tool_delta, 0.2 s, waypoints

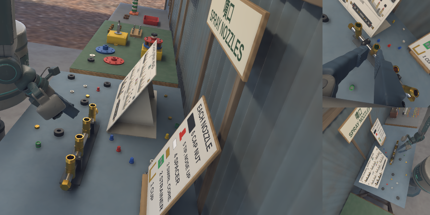R -208 507 798, 62 69 36, 58 -10 -81, 21. Base. Camera 1460, 8 48 87, 99 -16 0

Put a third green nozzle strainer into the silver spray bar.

R450485484503501499500 B500500500
